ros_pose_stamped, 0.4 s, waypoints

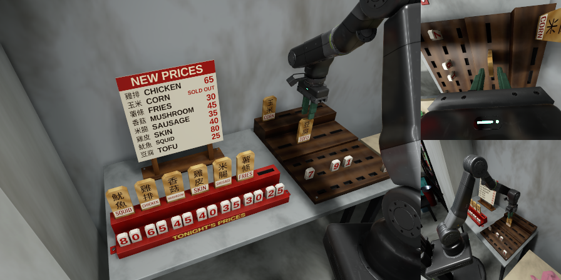R 575 93 129, 0 0 -100, 93 36 0, 28. Base. Camera -294 399 685, 79 5 -61, 3 -100 -5
pose: {position: {x: 0.5748, y: 0.0926, z: 0.1289}, orientation: {x: -0.566, y: -0.824, z: 0.000, w: 0.001}}
gripper: {position: 0.0282}
base: {forward: 0.0000, left: 0.0000, turn_left: 0.000}

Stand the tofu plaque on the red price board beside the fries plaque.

pose: {position: {x: 0.5748, y: 0.0932, z: 0.0771}, orientation: {x: -0.566, y: -0.824, z: 0.000, w: 0.001}}
base: {forward: -0.0002, left: 0.0000, turn_left: 0.000}
